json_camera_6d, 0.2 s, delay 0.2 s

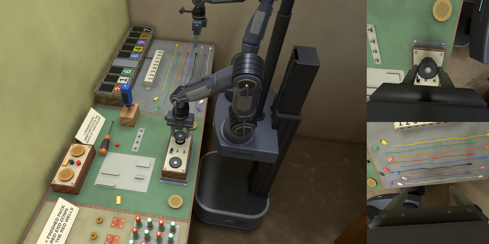R 74 -447 1531, -1 69 72, 17 -71 68, 110. L -14 56 1269, -2 69 72, 99 12 -9, 52. Base. Camera 1890, 2 -69 -72
{"right": {"position": [0.074, -0.447, 1.531], "rotation": [-0.986, -0.131, 0.105, 0.168, -0.711, 0.683], "gripper": 0.110}, "left": {"position": [-0.014, 0.056, 1.269], "rotation": [0.155, -0.713, 0.684, 0.988, 0.124, -0.095], "gripper": 0.052}, "base": [0.000, 0.000, 0.000]}

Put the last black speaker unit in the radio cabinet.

{"right": {"position": [0.074, -0.447, 1.531], "rotation": [-0.986, -0.131, 0.106, 0.168, -0.711, 0.683], "gripper": 0.110}, "left": {"position": [-0.014, 0.063, 1.278], "rotation": [0.155, -0.713, 0.684, 0.988, 0.124, -0.095], "gripper": 0.042}, "base": [0.000, 0.000, 0.000]}
